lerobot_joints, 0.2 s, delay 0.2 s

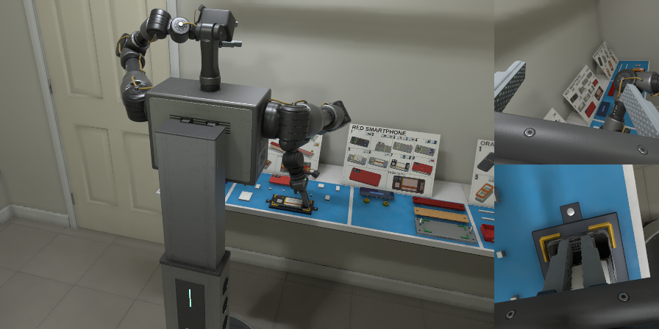R joints 78 21 -127 95 -71 -20 79, 441 -296 36, 1 -36 -93, -100 -1 0, 12. L joints 104 35 -38 137 -64 -14 -62, 404 30 736, 46 -88 -7, -81 -39 -42, 110. Torso joints 862. Base. Camera -1124 -441 1033, 85 23 -47, 28 -96 3
{"right_j1.pos": 78.1, "right_j2.pos": 20.6, "right_j3.pos": -127.1, "right_j4.pos": 94.9, "right_j5.pos": -70.9, "right_j6.pos": -19.8, "right_j7.pos": 78.6, "right_grip.pos": 11, "left_j1.pos": 103.9, "left_j2.pos": 34.6, "left_j3.pos": -38.2, "left_j4.pos": 137.2, "left_j5.pos": -64.4, "left_j6.pos": -13.9, "left_j7.pos": -62.2, "left_grip.pos": 100, "t1.pos": 862.3, "forward.pos": 0.0, "left.pos": 0.0, "turn_left.pos": 0.0}

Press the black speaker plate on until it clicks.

{"right_j1.pos": 81.4, "right_j2.pos": 21.4, "right_j3.pos": -126.4, "right_j4.pos": 99.9, "right_j5.pos": -73.2, "right_j6.pos": -19.8, "right_j7.pos": 78.0, "right_grip.pos": 50, "left_j1.pos": 104.2, "left_j2.pos": 34.7, "left_j3.pos": -38.1, "left_j4.pos": 137.4, "left_j5.pos": -64.4, "left_j6.pos": -13.7, "left_j7.pos": -61.9, "left_grip.pos": 100, "t1.pos": 861.7, "forward.pos": 0.0, "left.pos": 0.0, "turn_left.pos": 0.0}
